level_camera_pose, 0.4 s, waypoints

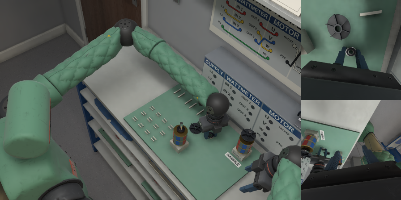R 310 1035 493, -42 89 17, -38 0 -93, 68. L 248 1220 783, 1 100 0, 95 -1 31, 31. Camera 1246, 0 78 62, 100 0 0
R578759373458589517462500407068 L562805446501600500595499531031

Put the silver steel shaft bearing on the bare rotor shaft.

L557790445500600500595500531000
